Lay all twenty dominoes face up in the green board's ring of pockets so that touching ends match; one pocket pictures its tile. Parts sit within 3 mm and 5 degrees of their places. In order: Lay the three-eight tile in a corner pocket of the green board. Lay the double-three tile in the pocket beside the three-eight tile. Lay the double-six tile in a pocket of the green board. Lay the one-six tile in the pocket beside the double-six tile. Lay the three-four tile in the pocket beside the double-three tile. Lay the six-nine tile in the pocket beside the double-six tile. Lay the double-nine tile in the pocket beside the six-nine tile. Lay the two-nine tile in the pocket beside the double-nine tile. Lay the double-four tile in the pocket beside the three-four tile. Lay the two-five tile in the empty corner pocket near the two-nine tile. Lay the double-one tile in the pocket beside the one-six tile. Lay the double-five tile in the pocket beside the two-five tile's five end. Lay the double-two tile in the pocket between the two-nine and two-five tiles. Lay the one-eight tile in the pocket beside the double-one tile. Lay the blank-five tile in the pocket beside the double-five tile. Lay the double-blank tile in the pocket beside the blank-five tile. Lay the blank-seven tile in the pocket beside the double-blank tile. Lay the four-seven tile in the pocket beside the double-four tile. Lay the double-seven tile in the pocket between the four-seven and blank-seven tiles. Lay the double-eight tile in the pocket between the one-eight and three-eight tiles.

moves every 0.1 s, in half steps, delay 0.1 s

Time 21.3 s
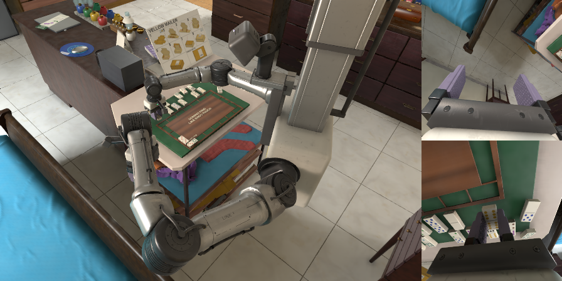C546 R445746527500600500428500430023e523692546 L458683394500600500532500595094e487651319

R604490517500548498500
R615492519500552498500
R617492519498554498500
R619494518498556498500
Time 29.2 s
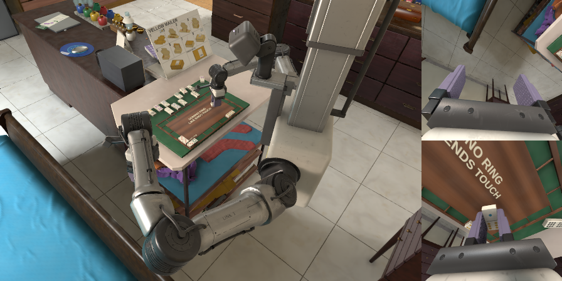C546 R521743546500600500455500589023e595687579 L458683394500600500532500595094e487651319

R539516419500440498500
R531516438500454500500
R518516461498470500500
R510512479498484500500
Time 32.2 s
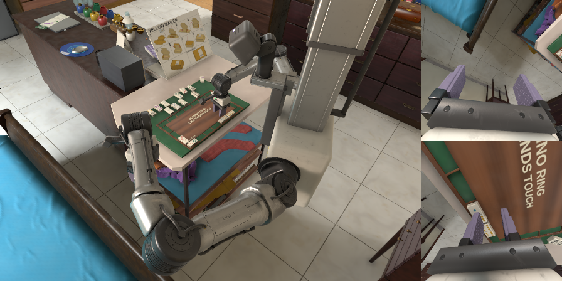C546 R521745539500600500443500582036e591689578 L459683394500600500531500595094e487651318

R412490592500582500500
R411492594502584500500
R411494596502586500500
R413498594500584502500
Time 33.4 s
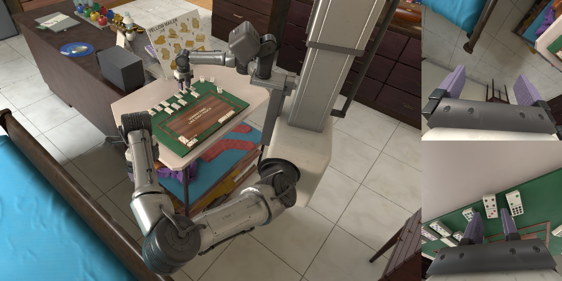C546 R474746589500600500582500557036e552691569 L458683394500600500532500595094e487651319

hold
hold
R500514500
R500528500
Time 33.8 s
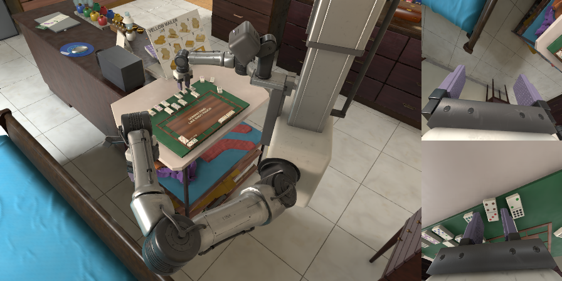C546 R473746590500600500583500556036e552691568 L458683394500600500532500595094e487651319

R500532500
R500524500500500500482
R500512500
hold
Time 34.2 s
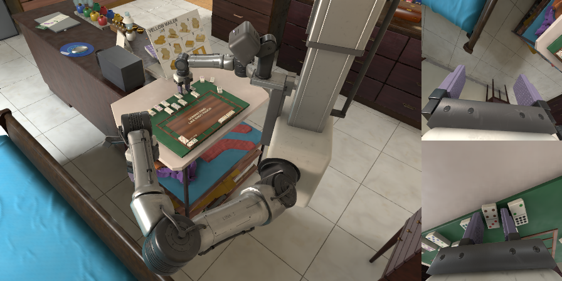C546 R473752590500600500583500556036e551694568 L458683394500600500532500595094e487651319

hold
R500500500
hold
R500498500
R500484500
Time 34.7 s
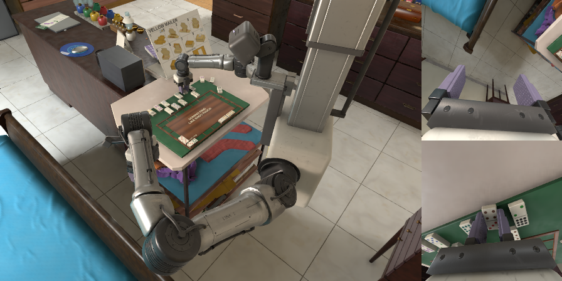C546 R473752590500600500583500556023e551694568 L458683394500600500532500595094e487651319

R500470498
R498468484
R498474466500498500500
R498482437500494500500e514482507
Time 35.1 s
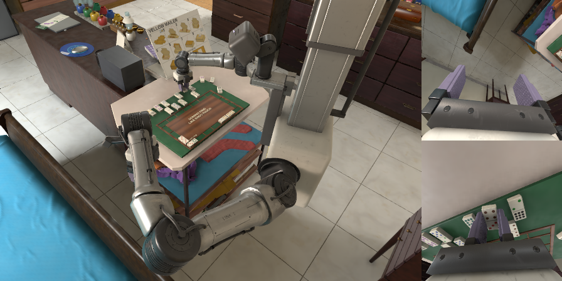C546 R473747587500600500583500556023e552691569 L458683394500600500532500595094e487651319

R496486411500492500500
R494488393498492500500
R494490382498490500500
R493494379500490500500
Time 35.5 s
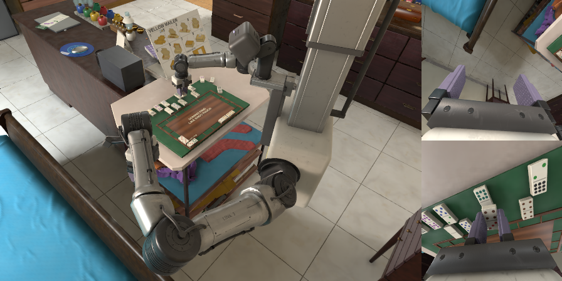C546 R472744571500600501580500560023e554690570 L458683394500600500531500595094e487652319

R493496379500490498500
R493498379498490498500e470496484
R495498378498490500500
R495502378500490500500
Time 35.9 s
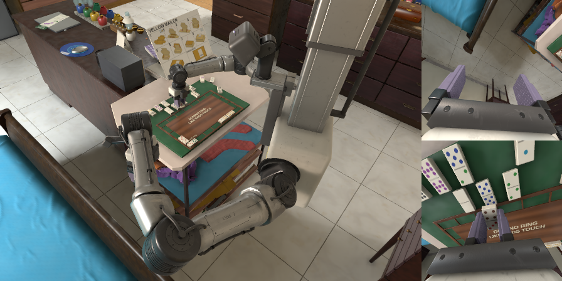C546 R471743545500600500575500566023e549690567 L458683394500600500532500595094e487651319

R495506378500490500500
R493510379500490500500
R494512384498490500500e448506463
R494514403498490500500
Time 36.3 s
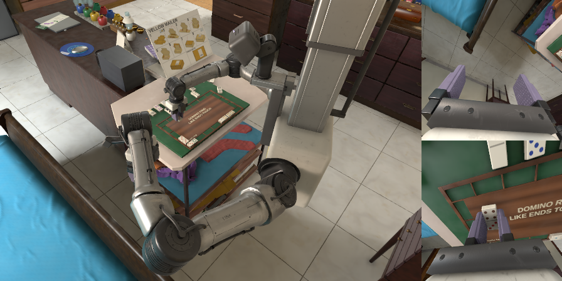C546 R470744516500600501570500572023e537691559 L458683394500600500531500595094e487651319

R496512427500492500500
R500514453
R500510473
R500506490
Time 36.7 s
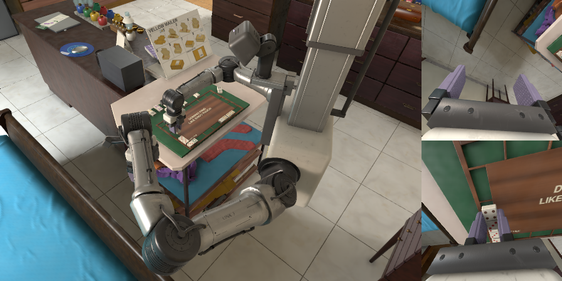C546 R469747503500600500566500575023e532693555 L458683394500600500532500595094e487651319

hold
hold
R498512502
R498522502
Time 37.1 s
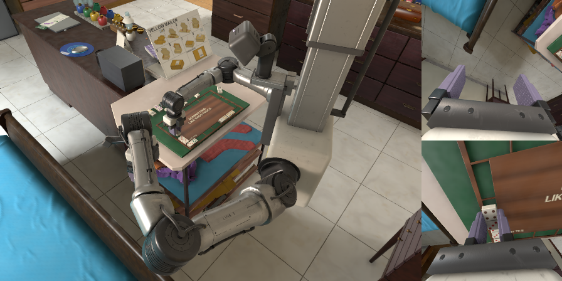C546 R469747502500600500566500575023e531693554 L458683394500600500532500595094e487651319

R500524502
R500516500
R500508500
hold
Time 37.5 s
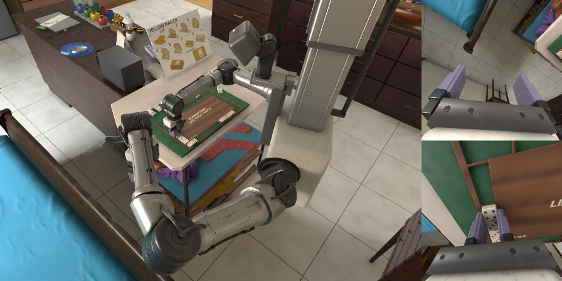C546 R469752502500600500566500575023e531696554 L458683394500600500532500595094e487651319

hold
R500502500500500500513
hold
hold
hold
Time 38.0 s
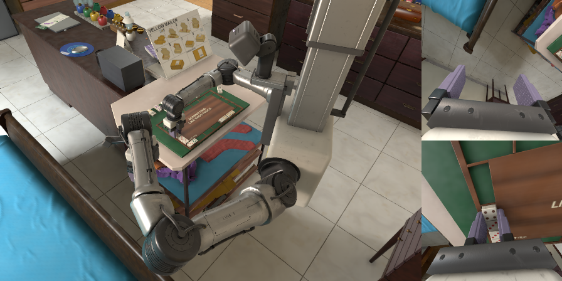C546 R469752502500600500566500575026e531696554 L458683394500600500532500595094e487651319

hold
hold
R500496500
R500486500
R497474503
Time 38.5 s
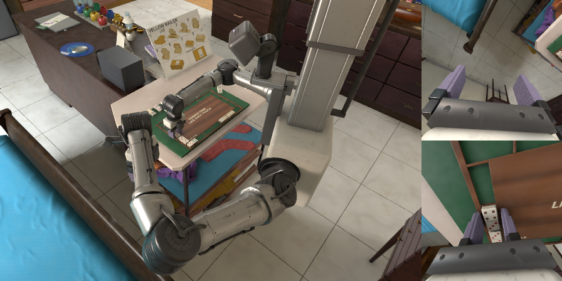C546 R469752502500600500566500575036e531695554 L458683394500600500532500595094e487651319

R489468513500498500500
R476470528
R454476549500498500500
R438480570500498500500e490486492
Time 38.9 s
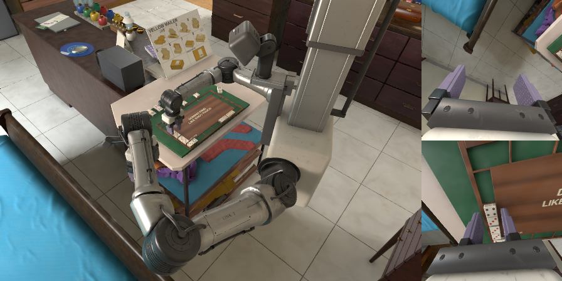C546 R465746506500600500566500576036e530692554 L458683394500600500532500595094e487651319

R425484585500496500500e480484484
R417488593500496500500e474488475
R415496593500496500500e461496462
R418500590500496502500
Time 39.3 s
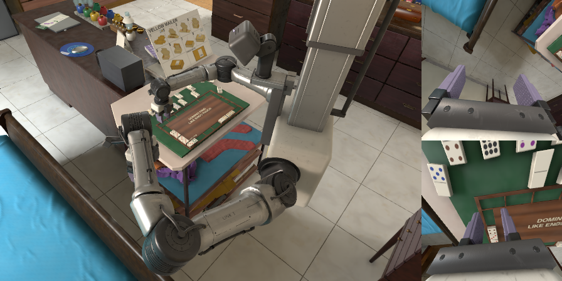C546 R451743521500600500564500577036e527690551 L458683394500600500531500595094e487651318

R431508577500496502500
R448514559
R465518537
R480516521
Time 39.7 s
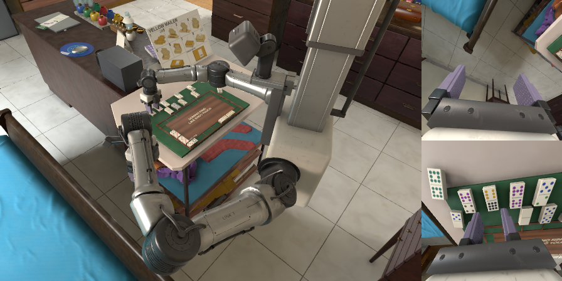C546 R437744538500600499562501578036e518691540 L458683394500600500531500595094e487651319

R492510508
hold
R500500500502498500500
hold
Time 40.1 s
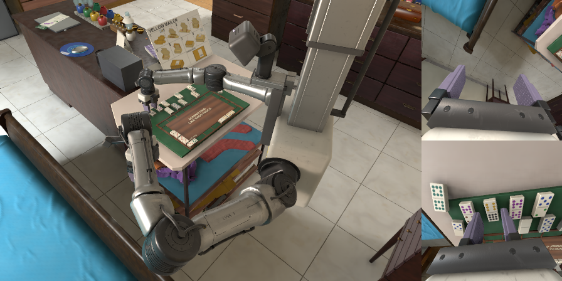C546 R434746540500600499562500578036e515692536 L458683394500600500532500595094e487651319

hold
R500516500
R500528500500502500500
R500532500
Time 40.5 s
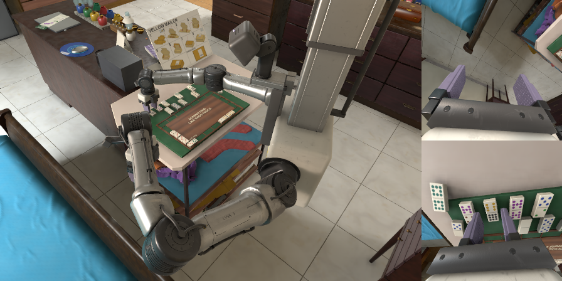C546 R434747541500600500561500579036e515693536 L458683394500600500532500595094e487651319

R500524500500500500482
hold
hold
R500500500
